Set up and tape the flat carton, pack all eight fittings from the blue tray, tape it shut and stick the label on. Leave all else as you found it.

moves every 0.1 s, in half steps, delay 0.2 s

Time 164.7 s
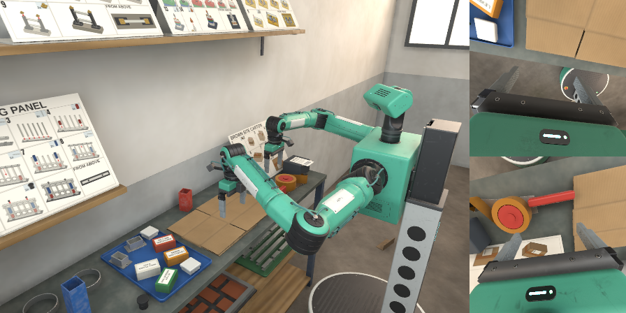C522 R548665614501600501440501420110e614622678 L498660513500600500561500579110e549632439

R502498500 L502498500
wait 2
R504500501e498500500 L504498501e500494500
Re498498500 Le500490500
hold
Re498494500 Le500488500
Re498492500 Le502484498
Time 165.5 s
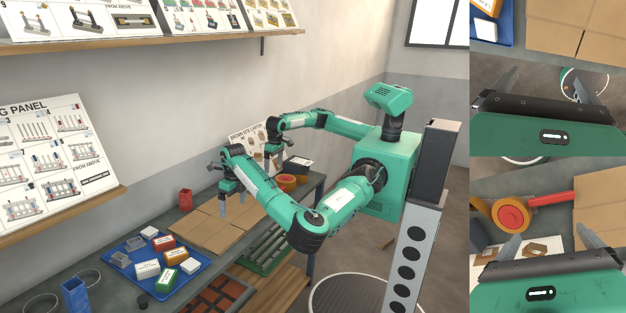C522 R548665614501600501440501420110e614621678 L499660513500600500561500579110e550631439

Re498490500 Le502480498
Re498492500 Le502482498
Re498490500 Le502480498
Re498488500 Le502476498
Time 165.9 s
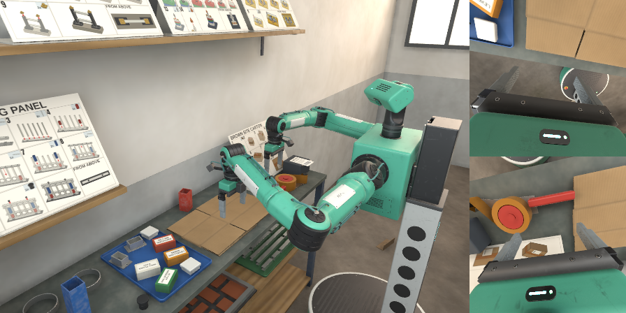C522 R548665614501600501440501420110e614620678 L498660513500600500561500579110e550629438

Re498488500 Le502474498
Re498486500 Le502472498
Re498486500 L504500499e502470498
R502500500e498484500 Le502466498
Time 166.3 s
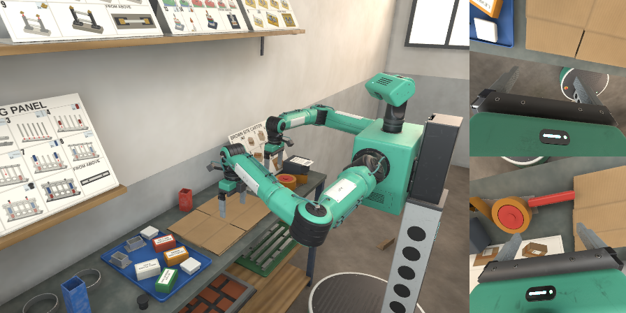C522 R548665614501600501440501420110e614617679 L498660513500600500561500579110e551624438

Re498484500 Le502464498
Re498482500 Le502462498
Re498482500 Le500460500
Re498482498 Le500458500
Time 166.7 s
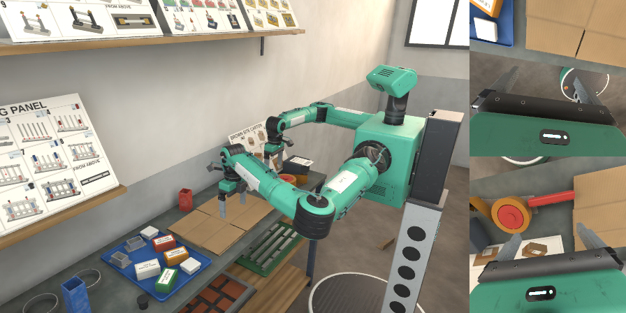C522 R548665614501600501440501420110e613613679 L499660512500600500561500580110e552618437

Re498482498 Le500458500
Re498482498 Le498458502
Re498482498 Le498458502
Re498482498 Le498458502
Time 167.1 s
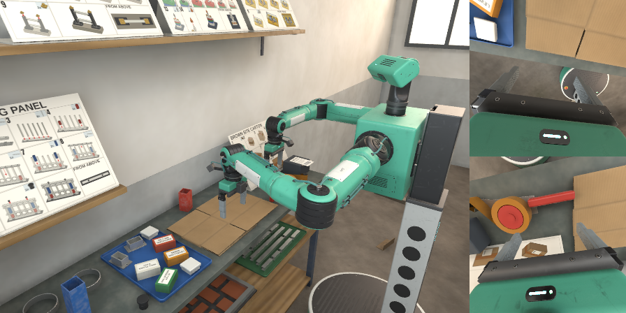C522 R548665614501600500440501420110e613609679 L499660513500600500561500579110e553610436

Re499484496 Le495458503
Re499484496 Le495458503
Re499484496 Le495458503
R504498501e499482496 Le493458505
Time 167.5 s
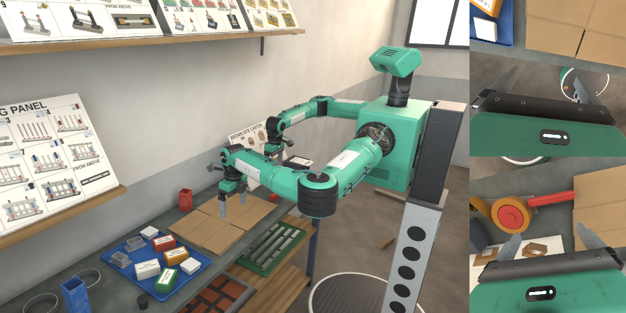C522 R548665614501600501440501420110e613605679 L499660513500600500561500580110e553602436

Re499482496 Le493456505
Re499484494 Le491454507
Re499484494 Le491454507
Re499482494 Le491454509
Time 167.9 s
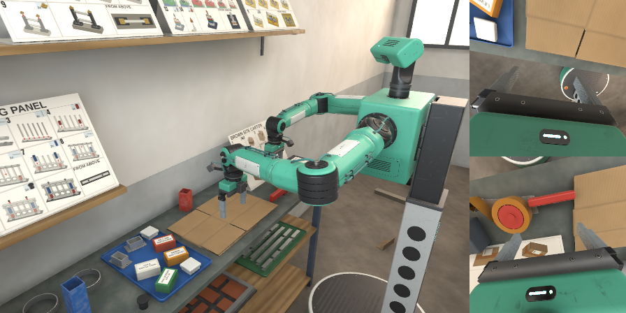C522 R548665614501600500440501420110e614601678 L498660513500600500561500580110e552593437

Re499482494 Le489454509
Re499482492 Le488452510
Re499482492 Le486450510
Re499482492 L504496499e484448512
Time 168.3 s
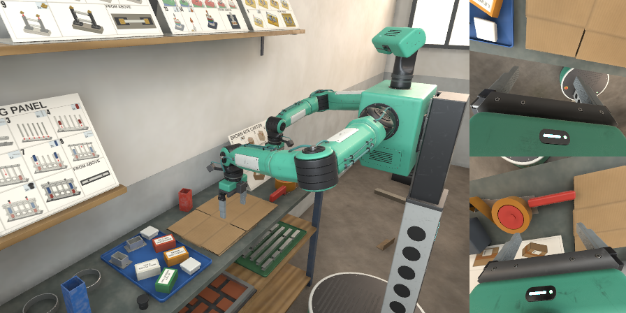C522 R548665614501600500440501420110e614597678 L498660513500600500561500580110e551584438

Re499480492 Le484446514
Re499478492 L502496500500500502500e482446516
Re499480492 L502496500e479448517
Re499482490 Le479452517
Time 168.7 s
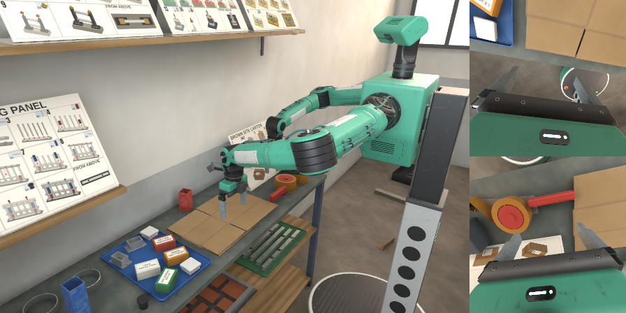C522 R548665614501600500440501420110e614593676 L499660512500600500561500580110e549574440

Re499482490 Le479448521
Re499482490 Le479452521
Re499486492 Le481460520
Re499488492 Le483468518
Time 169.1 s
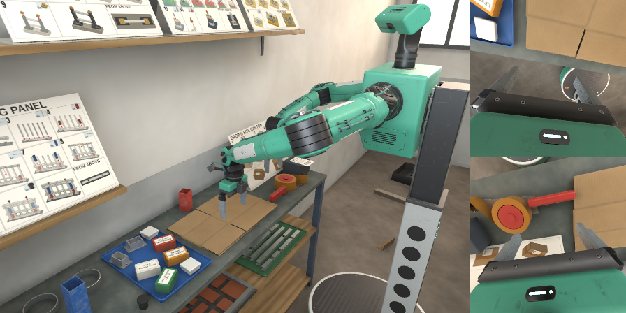C522 R548665614501600500440501420110e614589675 L499660513500600500561500580110e545563443

Re499490492 L502494500e486472516
R502494500e499488492 Le486474516
Re499490492 Le486476516
hold
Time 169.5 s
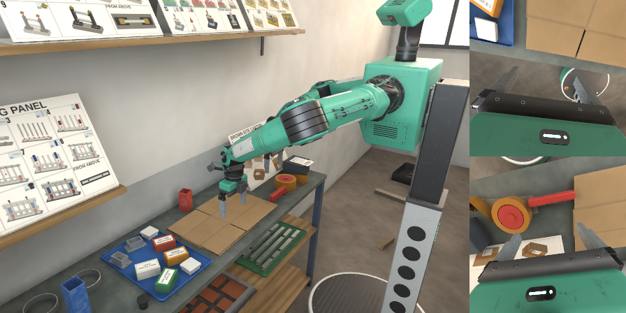C522 R548665614501600500440501420110e614586674 L498660513500600500560500580110e542556446

Re499496494 Le488484512
hold
Re499494494 Le490486511
L504496499
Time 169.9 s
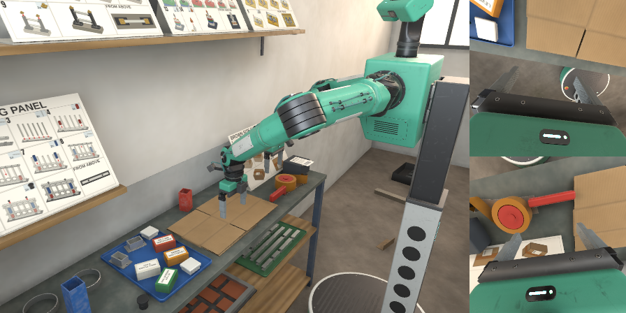C522 R548665614501600500440501420110e614584673 L498660513500600500561500580110e541553447

hold
hold
hold
hold
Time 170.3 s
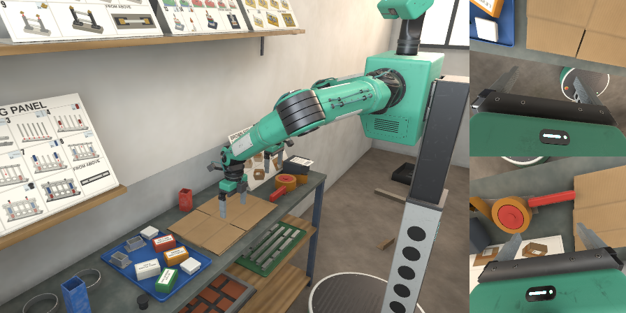C522 R548665614501600500440501420110e614583672 L498660513500600500560500580110e540551448

hold
R504496503 L504496503 B500501500
R506498503 L506498503
R506498503 L508498503 B500502500
R508498503 L507498505 B500503500
R507496507 L507496507 B500504500
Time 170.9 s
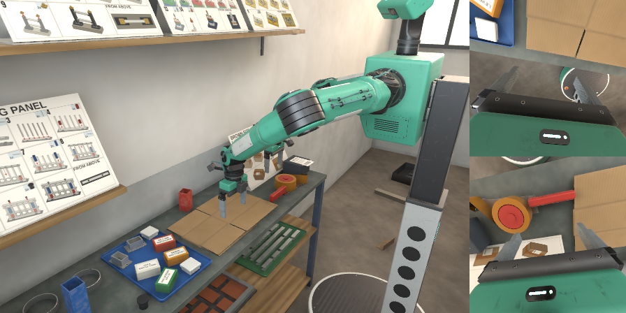C522 R548665614501600500440501420110e615583673 L499660513500600500561500580110e540551448

R507498507 L507496505 B500504500
R509498507 L509496505 B500505499
R511498510 L511496510 B500506499
R511498512 L513498510 B500507499
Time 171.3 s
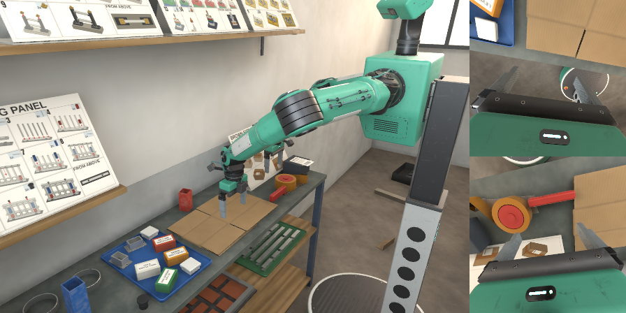C522 R548665614501600500440501420110e614583673 L499660512500600500560500580110e539551447

R511498510 L513498510 B500507500
R513498510 L513498510 B501507500
R513498512 L513496512 B501508500
R512498516 L514496514 B500509499
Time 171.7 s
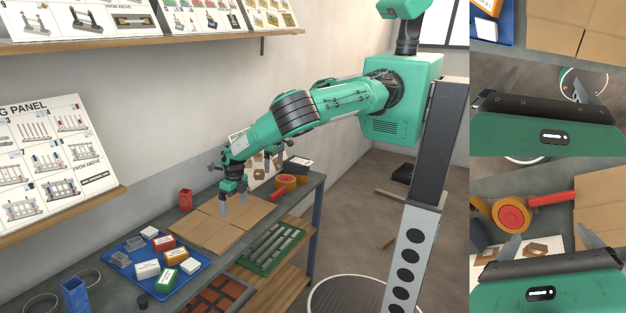C522 R548665614501600500440501420110e615583673 L499660513500600500561500579110e536551446

R514498516 L514496516 B500510499
R516496514 L516498514e488492516 B500510499
R516498514500498500500 L516496516 B500510500
R516498516 L516496516 B500511500
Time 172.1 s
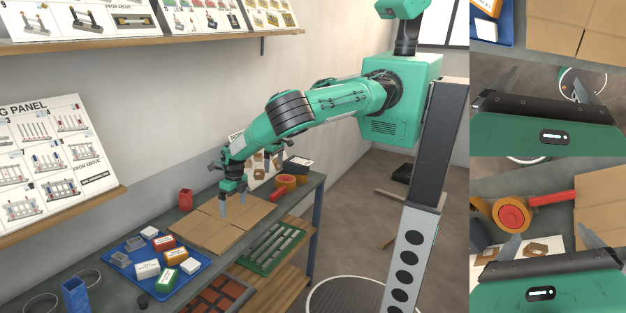C522 R548665614501600500440501420110e615583672 L499660513500600500561500579110e533551444

R518498519 L518498517 B501512499
R518498519 L518498517 B501512499
R515500520e510492513 L520498519 B500513499
R517498520 L521496521 B500513499
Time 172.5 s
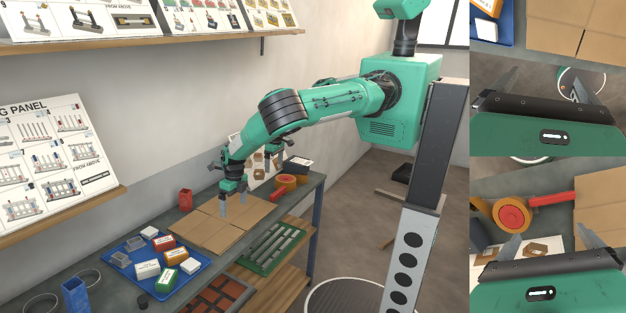C522 R548665614501600500440501420110e615583672 L499660513500600500561500579110e528550443

R520496519 L521496521 B500514499
R521498521 L520498519500498500500 B501514500
R521498523 L521498521 B500515499
R521498523 L521498523 B500515499
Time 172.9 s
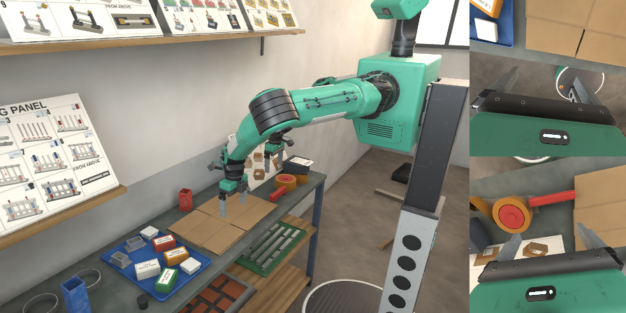C522 R548665614501600500440501420110e615581672 L499660513500600500561500579110e523549442

R521498523 L523498523 B500515499
R521498523 L523496521e482490528 B501515499
R521500523 L523496523e482490528 B501516499
R523500525500498500500 L523496525 B501517499
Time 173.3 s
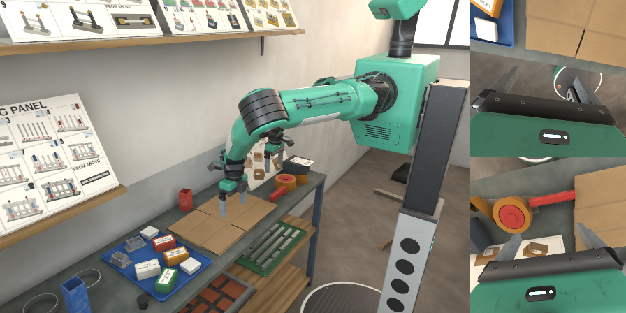C522 R548665614501600500440501420110e616581671 L499660513500600500561500579110e516549440

R523500525 L523500523 B500517499
R521496523 L523498523 B500517499
R523498525 L525498525 B500517499
R525498527e520490517 L527496526 B501517499
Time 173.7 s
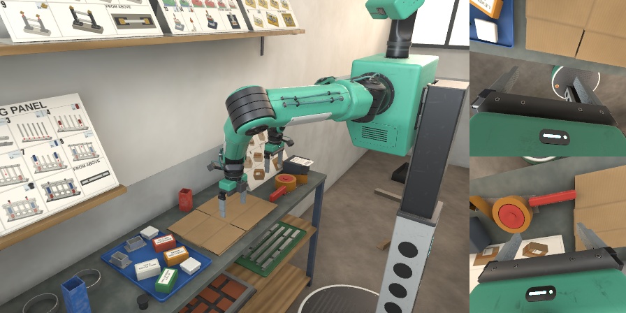C522 R548665614501600500440501420110e616580669 L499660513500600500561500579110e509548440

R525500527 L527498526500498500500 B501518499
R525498527 L525498527 B501518499
R523498527 L523498527 B500518499
R523498527 L525496525e483494536 B500518499
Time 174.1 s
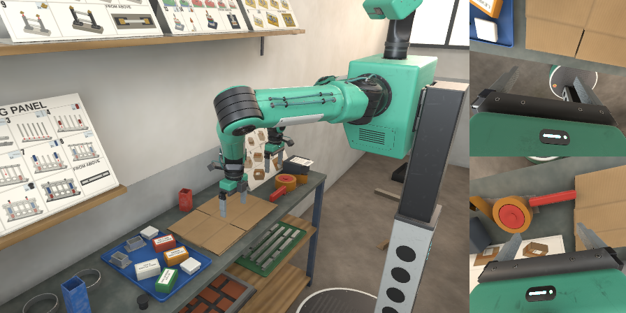C522 R548665614501600500440501420110e617578667 L499660513500600500561500580110e501548439

R525498527 L529496526 B500518499
R525498527 L527498527 B501518499
R525498527500498500500 L525498527 B501518499
R525498527 L525498527 B500518499
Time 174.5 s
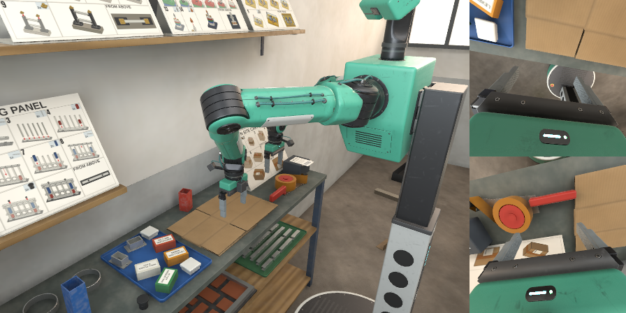C522 R548665614501600500440501420110e619578665 L499660513500600500561500579110e493547440

R523498527 L525498525 B500518499
R525498527 L527498525 B501519499
R525498527e521490511 L527498525 B501519498
R523500527 L525500527 B500518498
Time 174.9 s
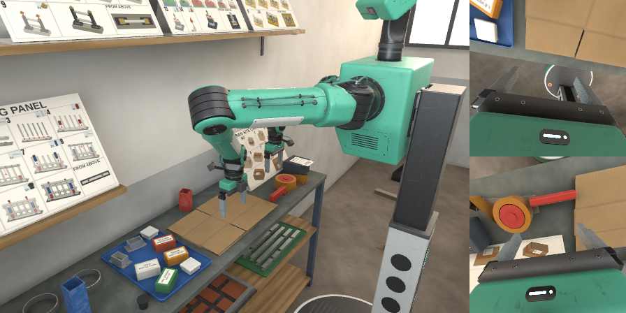C522 R548665614501600500440501420110e620577662 L499660513500600500561500579110e486548441

R523498527 L523498525500498500500 B500517499
R527500527 L527496525e490502535 B501518499
R525498525 L527496525e490498537 B501518499
R523500525 L525498525e491502541 B500517499
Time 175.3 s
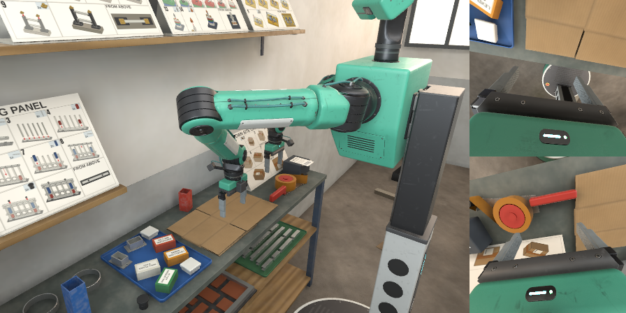C522 R548665615501600500440501420110e622575659 L499660513500600500561500580110e478549442

R521498525 L523500525e492504539 B500517499
R523498525502498500500 L523498525 B500517499
R521498524 L523498525 B501517499
R522500522 L522500522 B501516499
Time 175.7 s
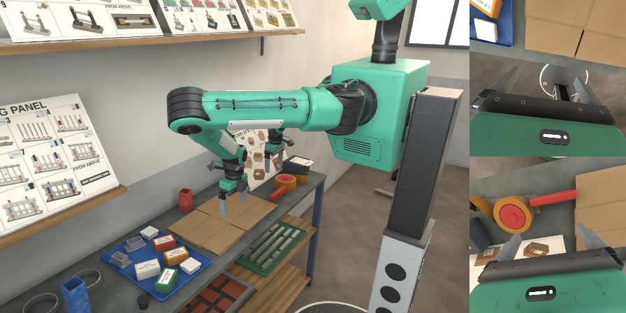C522 R549665615501600500440501420110e623574655 L499660513500600500561500579110e472549444

R522498522 L522498522 B501516499
R522498524 L522498520 B500516499
R522498522 L522498520 B500515499
R520498520 L522498520502498500500 B500515499
